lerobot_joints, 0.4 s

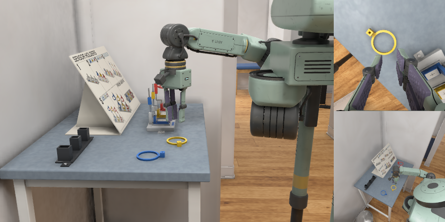R joints 106 105 -63 129 -61 100 -25, 480 -196 78, -1 0 -100, 80 -59 0, 27. Torso joints 575. Base. Camera 420 823 369, 8 -96 -26, -100 -8 -2
{"j1.pos": 106.4, "j2.pos": 105.3, "j3.pos": -62.9, "j4.pos": 128.9, "j5.pos": -60.7, "j6.pos": 100.5, "j7.pos": -24.6, "grip.pos": 23, "t1.pos": 574.8, "forward.pos": 0.0, "left.pos": 0.0, "turn_left.pos": 0.0}

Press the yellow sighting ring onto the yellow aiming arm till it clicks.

{"j1.pos": 103.6, "j2.pos": 104.4, "j3.pos": -61.5, "j4.pos": 135.6, "j5.pos": -59.0, "j6.pos": 98.6, "j7.pos": -53.7, "grip.pos": 23, "t1.pos": 575.4, "forward.pos": 0.0, "left.pos": 0.0, "turn_left.pos": 0.0}
